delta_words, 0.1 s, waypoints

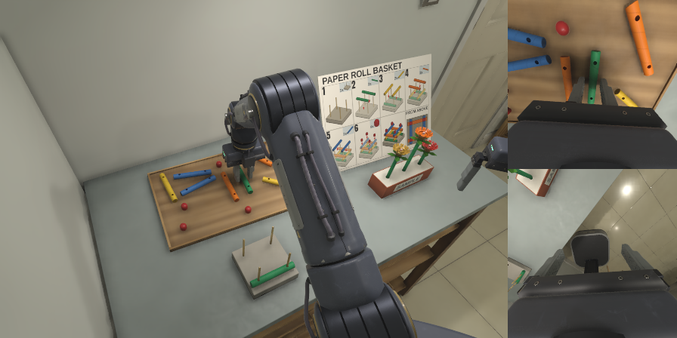R 523 508 439, 0 100 0, 96 0 -28, 110. L -5 705 647, 0 100 0, 93 0 37, 29. Base. Camera 1557, 3 72 69, 100 -4 0

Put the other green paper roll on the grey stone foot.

R right 0 tipaway 0 L right 1 down 9 cw 1 B500500500
